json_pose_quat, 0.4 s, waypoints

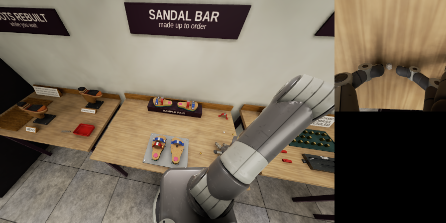R 277 -258 830, 0 0 -100, 98 -19 0, 23, tips 0 -24 157, 30 124 157, 0 22 160, -30 124 157. Base. Camera 17 155 1702, 65 -1 -76, -1 -100 0
{"arm": {"position": [0.277, -0.258, 0.830], "rotation": [0.000, 0.771, 0.637, -0.002], "gripper": 0.023, "thumb": [0.000, -0.024, 0.157], "index": [0.030, 0.124, 0.157], "middle": [0.000, 0.022, 0.160], "ring": [-0.030, 0.124, 0.157]}, "base": [0.000, 0.000, 0.000]}

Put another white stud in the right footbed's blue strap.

{"arm": {"gripper": 0.009, "thumb": [0.000, -0.017, 0.157], "index": [0.030, 0.125, 0.157], "middle": [0.000, 0.015, 0.160]}}
